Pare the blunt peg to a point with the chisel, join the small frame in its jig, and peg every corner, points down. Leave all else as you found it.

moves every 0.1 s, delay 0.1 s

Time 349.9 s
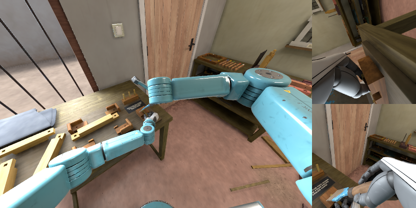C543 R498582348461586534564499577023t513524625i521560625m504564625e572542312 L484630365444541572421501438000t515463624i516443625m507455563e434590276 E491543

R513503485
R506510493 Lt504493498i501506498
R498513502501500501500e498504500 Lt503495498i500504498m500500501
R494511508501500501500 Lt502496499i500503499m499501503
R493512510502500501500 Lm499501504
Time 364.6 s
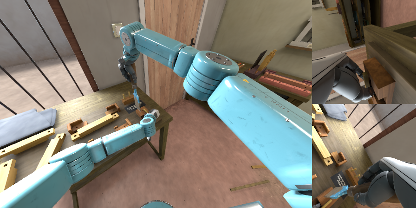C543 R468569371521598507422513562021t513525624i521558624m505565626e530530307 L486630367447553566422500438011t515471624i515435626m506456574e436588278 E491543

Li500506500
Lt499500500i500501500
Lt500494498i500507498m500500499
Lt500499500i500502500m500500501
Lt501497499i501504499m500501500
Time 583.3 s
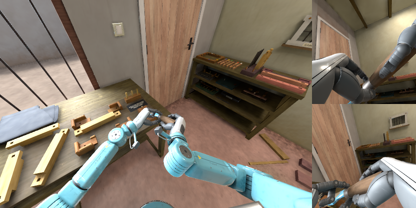C543 R513599329454554570579489560032t515521624i521569625m504567625e580606269 L504604339582545535484578439013t516476624i517441626m507455562e424609248 E491543

Ri500496500m500495500
Ri500495500m500499500
Rt501505500i500498500m500499500
Rt501514497i500494498m500497498
Rt502518497i500492497m500495498
Ri500491497
Rt501516497i500490497m500493498
hold
R501500501i499490497
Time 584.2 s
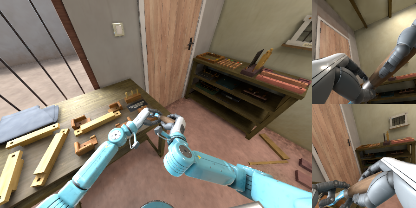C543 R513599329454554570579489560026t515522624i522565625m504564625e580606269 L504604339582545535484578439013t516476624i517441626m507455562e424609248 E491543

Rt501516496m501494498
R501500501
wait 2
Rt501519496i499489497m500493498
Rt502522494i499487496m500492497 Lt503487497i501511496
Rt502523494 Lt501495499i500504499
Rt501520495i500489496m501493497 Lt500501500i500499500
Rt501517496i500491497m501495498 Lt500501500i500499500
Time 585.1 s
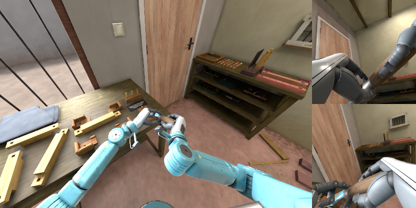C543 R513599330454554570579489560026t515522624i521564625m504563625e580606269 L504604339583545535484578439014t516477624i517440626m507455562e425609248 E491543

Lt500501500i500498500
Lt500502500i500498500
Lt500505500i500493500m500501502
Lt500506500i499489500m500501506
Lt500503500
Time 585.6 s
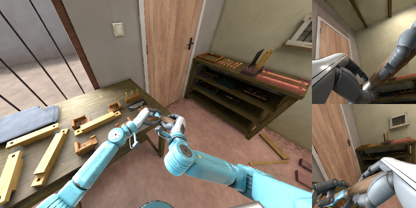C543 R513600330454554570579489560026t515522624i521564625m504563625e580606269 L504604339583544535484578439021t516481625i517435626m507456563e424609248 E491543

Lt500499500m499500506
Lt499496500m499500506
Lt499496500m500500505
Lm500500502
L497498498m500500502
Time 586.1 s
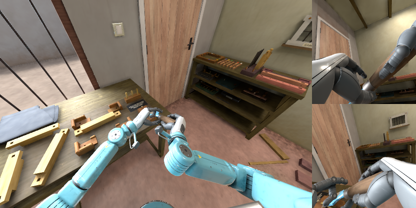C543 R513599330454554570579489560026t515522624i521564625m504563625e580606269 L504604339583545535484578439023t515480625i516427626m506456573e424609248 E491543

L493496497t500499500
L487493495
L482491493499499500500
L479493495498498498500
L478498499496495496500
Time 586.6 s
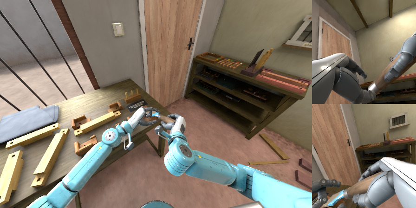C543 R513599330454554570579489560026t515522624i521564625m504563625e580606269 L498601337582545535484577438022t515479625i516427626m506456574e418607246 E491543

L480505504494492494500
L483512509492490493500
L485516514490488492500
L486518516489487491500
L486519516489486490500
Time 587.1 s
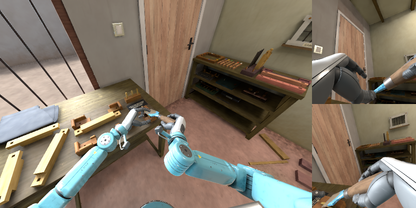C543 R513599330454554570579489560026t515522624i521564625m504563625e580606269 L488606341581540543504568427022t515479625i516427626m506456574e414608242 E491543

L487520515489486490500
L487520516489486491500
L486519517489486491500e505500504
L486520516489486491500e509501503
L487520515489486491500e509501504
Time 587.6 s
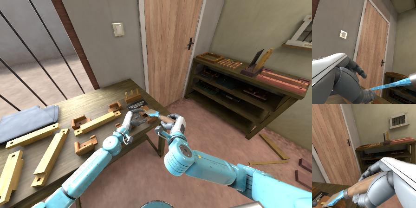C543 R513599330454554570579489560026t515522624i521564625m504563625e580606269 L481616350575536555534549420022t515479625i516427626m506456574e417608243 E491543

L488517514491488492500e508500506
L490514512492490493500e507501506
L493510509494492495500e506500505
L496507506496495497500
L498503503498497498500
